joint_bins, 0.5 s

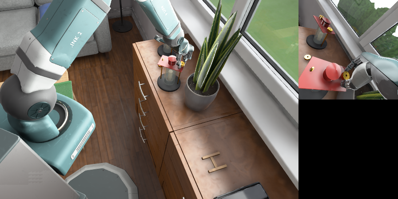R joints 27 43 103 -3 0, 618 -262 162, -1 0 -100, 89 -45 -1, 16, tips 11 25 126, 19 68 126, 7 44 70. Torso joints 763. Base. Camera -90 -353 810, 56 19 -80, 37 -93 3

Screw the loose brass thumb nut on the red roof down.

128 128 128 128 128 0 128 139 127 130 117 126 128 128 128 128 128 128 128
